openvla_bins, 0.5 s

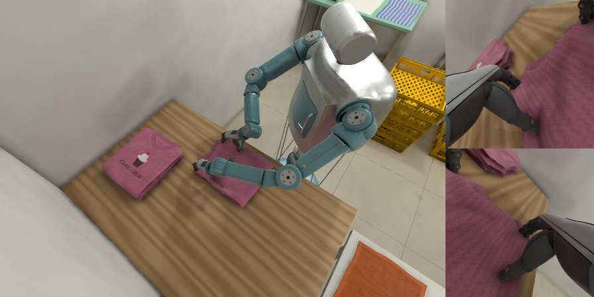R 45 -17 1268, 0 56 83, -79 -51 34, 88, tips 15 -5 124, 21 99 125, 4 98 125. L -87 125 1173, 0 56 83, 79 51 -34, 88, tips 15 5 124, 21 -98 125, 4 -98 125. Base. Camera 1864, 0 -56 -83

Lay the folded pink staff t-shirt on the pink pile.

128 127 126 128 128 128 234 128 128 128 127 128 128 128 129 128 128 126 125 128 128 128 233 128 128 128 128 128 128 128 128 128 128 128 128
